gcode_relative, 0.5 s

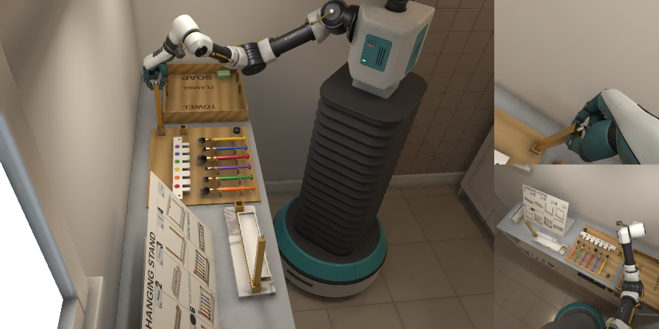R 514 -570 215, 0 0 -100, 67 -74 0, 2, tips 15 36 124, 16 62 125, 7 43 72, -10 40 64, -21 40 57. Base. Camera 1364 369 1016, -62 -40 -68, -59 81 6

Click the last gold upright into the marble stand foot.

G91 G1 X1.2 Y2.7 Z45.8 A0.1 B0.0 C1.0 S0.0
M100 (thumb) 0.0 1.2 -0.5
M100 (index) -0.1 -1.4 -0.5
M100 (middle) -0.4 0.6 -4.3
M100 (ring) 0.1 0.0 -4.3
M100 (little) -0.4 -0.1 -1.6
